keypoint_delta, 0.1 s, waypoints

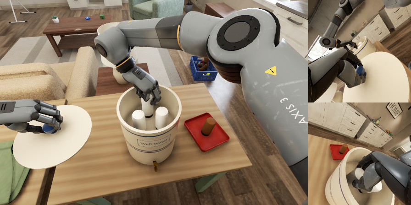R -26 409 380, 1 100 0, 89 -1 -47, 38, tips 17 20 123, 26 74 125, 6 74 124, -13 41 57. L -314 388 237, 26 95 17, -91 30 -28, 25, tips 17 -26 123, 25 -67 125, 6 -67 124, -14 -62 121. Camera 679, 0 76 65, 100 0 0

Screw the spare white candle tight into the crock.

R500500498534500512465500488t502513498i499492498m500492498r500501499 L501498500510496504484505496t503475492i498521492m500511496r500500500
